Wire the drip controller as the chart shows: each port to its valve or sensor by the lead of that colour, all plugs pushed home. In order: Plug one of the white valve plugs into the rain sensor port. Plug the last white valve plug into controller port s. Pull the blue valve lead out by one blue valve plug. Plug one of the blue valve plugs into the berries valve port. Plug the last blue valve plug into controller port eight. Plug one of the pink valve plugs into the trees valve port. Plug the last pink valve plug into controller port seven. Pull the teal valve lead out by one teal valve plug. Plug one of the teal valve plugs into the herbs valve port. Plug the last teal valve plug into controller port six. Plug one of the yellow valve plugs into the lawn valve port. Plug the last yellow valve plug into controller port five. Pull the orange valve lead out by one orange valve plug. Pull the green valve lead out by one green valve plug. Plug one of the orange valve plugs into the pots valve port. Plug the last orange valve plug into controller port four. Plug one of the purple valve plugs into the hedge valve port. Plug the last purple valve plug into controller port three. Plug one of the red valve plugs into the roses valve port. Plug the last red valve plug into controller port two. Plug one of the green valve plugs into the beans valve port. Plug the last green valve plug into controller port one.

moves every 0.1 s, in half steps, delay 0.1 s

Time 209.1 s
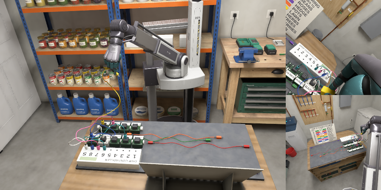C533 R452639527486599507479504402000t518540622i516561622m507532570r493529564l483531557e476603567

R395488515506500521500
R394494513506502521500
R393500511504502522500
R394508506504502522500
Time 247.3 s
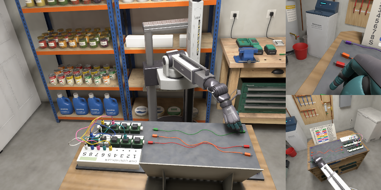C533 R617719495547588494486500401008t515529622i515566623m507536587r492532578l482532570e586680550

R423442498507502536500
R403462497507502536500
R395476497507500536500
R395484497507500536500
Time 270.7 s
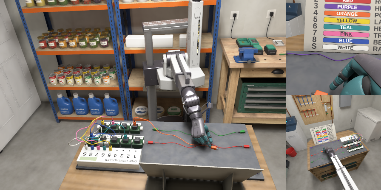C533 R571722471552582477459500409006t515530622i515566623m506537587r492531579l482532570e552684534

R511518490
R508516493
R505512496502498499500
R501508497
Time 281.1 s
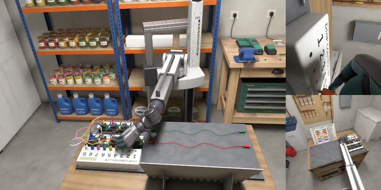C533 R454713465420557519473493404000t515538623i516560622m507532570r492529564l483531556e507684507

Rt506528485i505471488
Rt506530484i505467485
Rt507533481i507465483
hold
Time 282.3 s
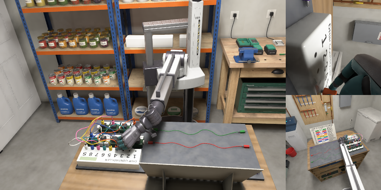C533 R454714465419556518473493404000t514540622i516561622m507532570r492528564l483531556e507685507

R494520502
R494514502
R494516502t509530482
hold
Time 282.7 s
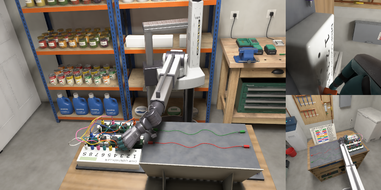C533 R454715465419556518473493404000t514541621i516562622m507532570r492528564l483531556e507686508

R496510501t506533480i507464484
R496506499
hold
hold
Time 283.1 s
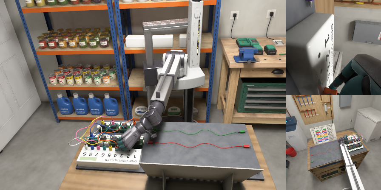C533 R454716465420556518473493404000t513541621i516563622m507532570r492528564l483531556e507686508

hold
R498504501t503518492i503481494r500500499
R499500498t499500500i500499500r500499500l501500500
Rt500499500i500501500r499500500l500500499
Rr500500499l499500500
Rt500500499i500501500r500501500l500500501
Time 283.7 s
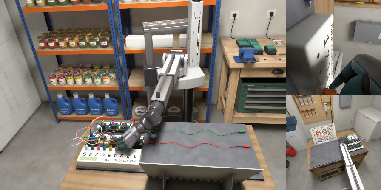C533 R454715465420557519473493404000t513539622i515564622m507532570r492528564l483531556e507686507

R497500499l500500501
R499500496t500496499i499504500m500500501r500500501l501500501
R498500494t501489500i499506501m500500503r499501506l500500506
Rt502488500i500505500m500502511l500499507
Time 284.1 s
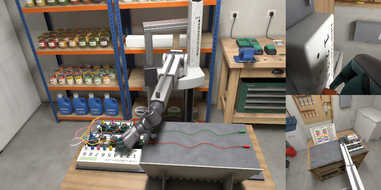C533 R454715465420557519473493404000t513536621i515566623m507532570r492529565l483531556e506686507

Rt502492500i500501500m500501508l499501507
Rt501498501i500498500m500503511r500502508l500501505
Ri500497500m500502507
Rm500503507r500500505l501500505
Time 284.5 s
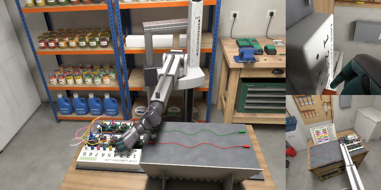C533 R454715464420557519473493404009t515527621i515569623m507534580r492530572l482531563e506686507

Rt500501500m500501503r500501503l500501506
Rm499501502
R502500499l500501502
Rl500501501
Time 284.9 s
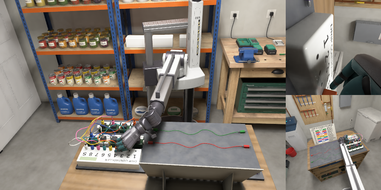C533 R454715464420557519473493404008t515528622i515567623m506536586r492532578l482532570e506686507

hold
hold
R506482498
R514462497
R529434492
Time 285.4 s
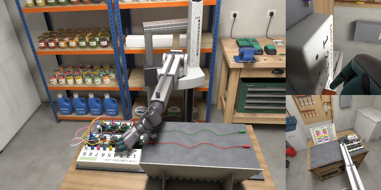C533 R455714464420557519473493404008t515528622i515567623m506536586r492532579l482532570e507684507

R544414486
R563416475502498499500
R580432467
R591454459503496501500
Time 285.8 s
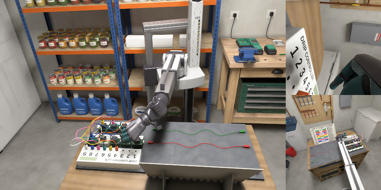C533 R464699461420557518474494404008t515528622i515567623m506536586r492532579l482532570e515671504

R599472456503494501500
R600488453504494499500
R599502451504494499500
R592524450502494499500
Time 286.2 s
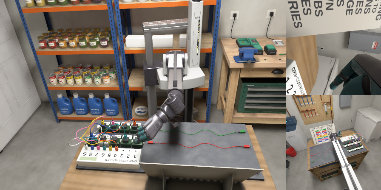C533 R481692454419556517476495403008t515528622i515567623m506536586r492532579l482532570e531664497

R577548455502494499500
R542576468504492499500
R504598482504492499500
R475598494501494497500
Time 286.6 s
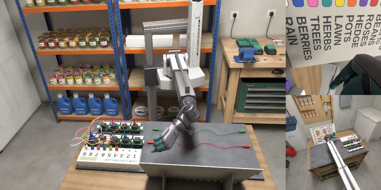C533 R500701444419556514481498402008t515528622i515567623m506536586r492532579l482532570e544672489

R465586502501494497500
R468564505501494497500
R478542504502494499500
R488520502
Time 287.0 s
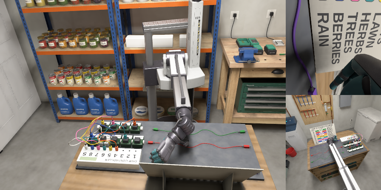C533 R494719443419557512486500401008t515528622i515567623m506536586r492532579l482532570e538687490

hold
hold
hold
R496510501
R492522501
